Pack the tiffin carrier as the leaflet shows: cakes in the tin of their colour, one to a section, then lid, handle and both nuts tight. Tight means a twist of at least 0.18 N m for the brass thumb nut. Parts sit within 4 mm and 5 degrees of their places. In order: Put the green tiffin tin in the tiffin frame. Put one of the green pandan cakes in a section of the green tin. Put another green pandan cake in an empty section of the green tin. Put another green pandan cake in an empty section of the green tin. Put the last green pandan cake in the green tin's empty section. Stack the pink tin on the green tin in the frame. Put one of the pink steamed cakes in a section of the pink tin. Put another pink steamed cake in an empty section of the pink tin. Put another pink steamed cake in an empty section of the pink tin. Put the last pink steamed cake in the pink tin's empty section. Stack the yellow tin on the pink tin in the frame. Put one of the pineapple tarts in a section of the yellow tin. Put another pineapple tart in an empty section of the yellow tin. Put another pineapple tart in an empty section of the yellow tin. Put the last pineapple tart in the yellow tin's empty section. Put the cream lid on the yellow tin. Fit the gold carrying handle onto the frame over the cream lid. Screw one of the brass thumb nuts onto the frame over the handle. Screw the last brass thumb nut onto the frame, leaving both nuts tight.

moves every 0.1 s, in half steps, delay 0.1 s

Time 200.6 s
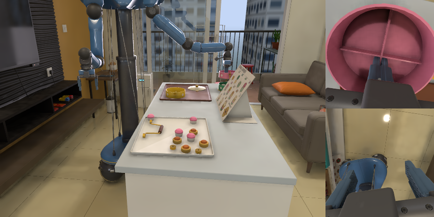C520 R378602631501600495402500483094e376568709 L629608736500600500487500401002e550539740

L500554500
L500538500
L500522500500500500518
L500508500
hold
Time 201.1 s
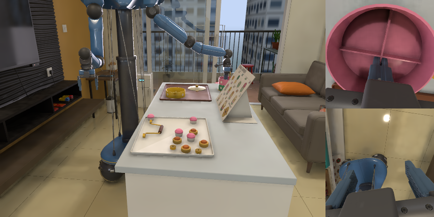C520 R378602631501600495402500483094e376568709 L629618736500600500487500401002e553535740

hold
hold
hold
hold
hold
L500486500
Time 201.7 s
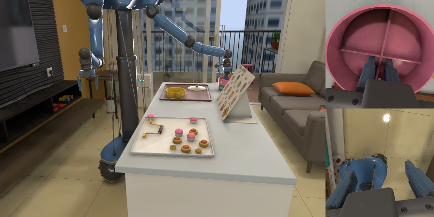C520 R378602631501600495402500483094e376568709 L629618736500600500487500401020e553535740

L500470500
L497448501
L495432497500498500529
L486434477500494500500
L472450451502490501500
